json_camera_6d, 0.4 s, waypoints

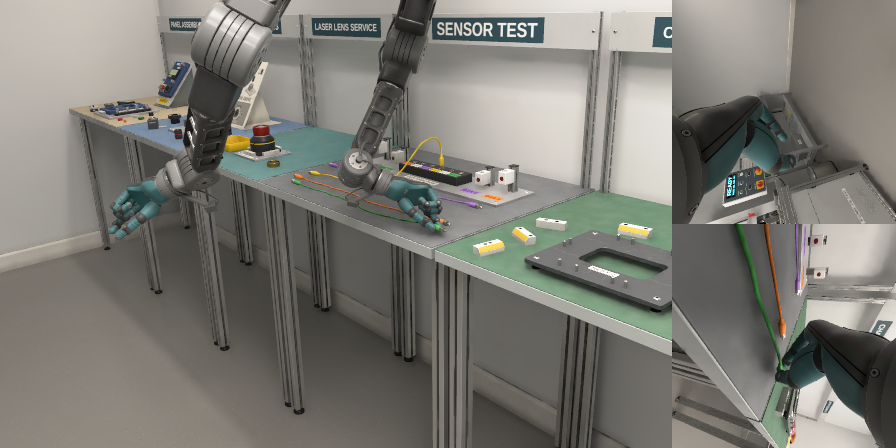R 223 2 1489, 51 75 -42, 80 -24 55, 0, tips 15 39 124, 16 59 127, 7 44 69, -10 40 60. L -445 14 1337, -64 74 -22, 56 25 -79, 15, tips 15 -26 124, 15 -68 126, 6 -44 75, -10 -40 66. Base. Camera 539, -6 -94 -34
{"right": {"position": [0.223, 0.002, 1.489], "rotation": [-0.308, 0.616, 0.725, 0.801, -0.243, 0.547], "gripper": 0.000, "thumb": [0.015, 0.039, 0.124], "index": [0.016, 0.059, 0.127], "middle": [0.007, 0.044, 0.069], "ring": [-0.010, 0.040, 0.060]}, "left": {"position": [-0.445, 0.014, 1.337], "rotation": [0.527, 0.630, 0.571, 0.558, 0.249, -0.791], "gripper": 0.015, "thumb": [0.015, -0.026, 0.124], "index": [0.015, -0.068, 0.126], "middle": [0.006, -0.044, 0.075], "ring": [-0.010, -0.040, 0.066]}, "base": [0.000, 0.000, 0.000]}

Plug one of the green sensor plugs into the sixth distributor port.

{"right": {"position": [0.228, -0.073, 1.490], "rotation": [-0.342, 0.471, 0.813, 0.843, -0.228, 0.487], "gripper": 0.000, "thumb": [0.018, 0.062, 0.115], "index": [0.021, 0.029, 0.114], "middle": [0.007, 0.044, 0.064], "ring": [-0.010, 0.042, 0.057]}, "left": {"position": [-0.444, 0.014, 1.338], "rotation": [0.528, 0.629, 0.571, 0.558, 0.250, -0.791], "gripper": 0.015, "thumb": [0.015, -0.026, 0.125], "index": [0.015, -0.068, 0.126], "middle": [0.006, -0.044, 0.074], "ring": [-0.010, -0.040, 0.066]}, "base": [0.000, 0.000, 0.000]}
